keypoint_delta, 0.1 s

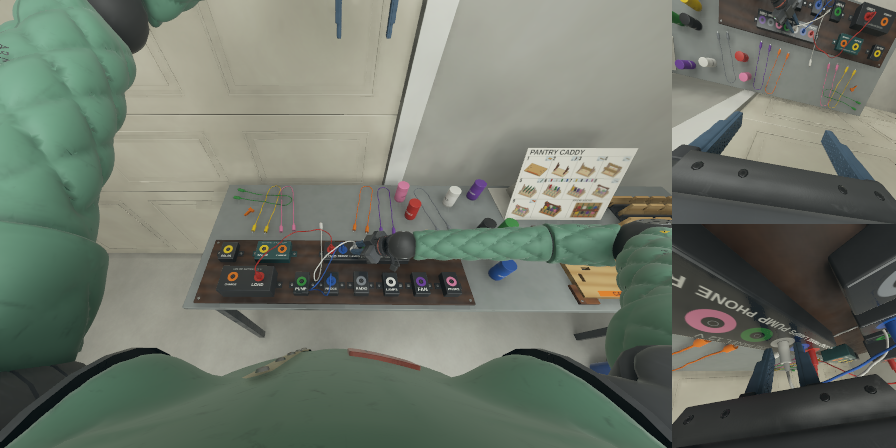R 75 752 424, -61 71 36, -51 0 -86, 27. L 68 183 702, 0 100 0, -100 0 0, 110. Base. Head 0 54. Camera 817, 0 82 58, 100 0 0

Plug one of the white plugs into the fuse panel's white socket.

R500499500503500503499501495 L500500500 B500500500 E500500
